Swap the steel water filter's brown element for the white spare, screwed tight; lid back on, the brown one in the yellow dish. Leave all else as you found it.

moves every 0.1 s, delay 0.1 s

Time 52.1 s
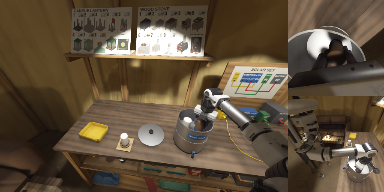C532 R587626364501600501580500440047e589574273

R499500500499467501511
R499500500499482501500
R499500500499494501500
hold
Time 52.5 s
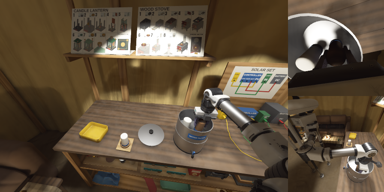C532 R587626364501600501599500486047e589575273

hold
hold
R501500500500501500500
R500500500500508500500
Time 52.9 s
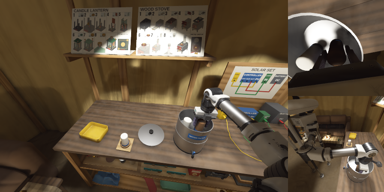C532 R587626364500600500599500487058e589575273

R500500500500518500500
R500500500500534500500
R500500500499548500500e500502499
R500500500499554499500
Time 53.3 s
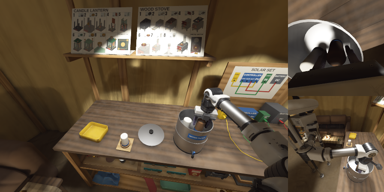C532 R587626364500600500591500459058e589574273

R500500500500555499500
R500500500500555499500
R500500500500555500500
R500500500500555500500
